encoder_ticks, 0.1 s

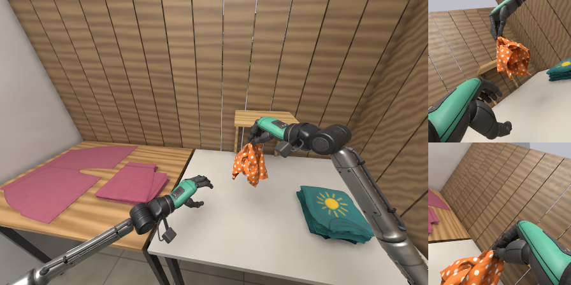R joints 40 26 -22 114 44 -60 4, 559 -50 1150, 46 36 -81, 64 50 58, 0, tips 14 42 126, 22 52 126, 5 51 126, -13 47 121, -28 49 109. L joints 6 53 -31 116 37 -3 16, 480 108 944, 51 -51 -70, -61 36 -71, 56, tips 15 -13 124, 21 -83 126, 4 -83 125, -13 -83 122, -27 -84 110. Torso joints 312. Base. Camera 118 14 1393, 85 13 -50, 15 -99 -1
2508,2343,1793,3351,2552,1360,2095,0,14,42,126,22,52,126,5,51,126,-13,47,121,-28,49,109,2118,2656,1692,3371,2466,2012,2228,56,15,-13,124,21,-83,126,4,-83,125,-13,-83,122,-27,-84,110,312,0,0,2048

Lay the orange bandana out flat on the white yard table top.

2508,2343,1793,3351,2552,1360,2095,0,20,86,102,19,26,113,5,38,119,-13,47,121,-28,48,109,2098,2610,1733,3377,2487,1967,2260,52,15,-13,124,21,-82,126,4,-82,125,-13,-83,122,-28,-84,109,312,0,0,2048
